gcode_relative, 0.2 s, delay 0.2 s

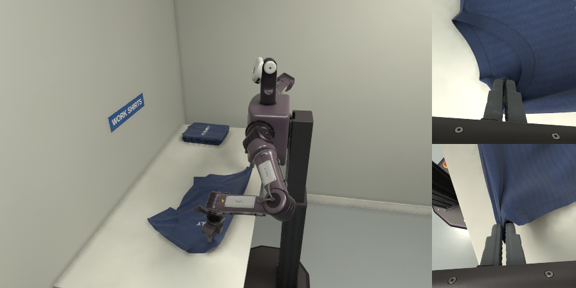R 149 -299 883, 12 41 -91, 97 -26 1, 5. L 267 337 870, 19 -7 -98, -34 -94 0, 3. Base. Camera -23 1327 1909, 21 -86 -47, -97 -22 -4

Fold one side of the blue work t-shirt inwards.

T1 G91 G1 X-8.0 Y-0.3 Z-12.5 A-2.5 B0.7 C-1.7 S6.3
T2 G91 G1 X-12.7 Y-0.1 Z-9.2 A0.7 B1.1 C1.1 S0.0
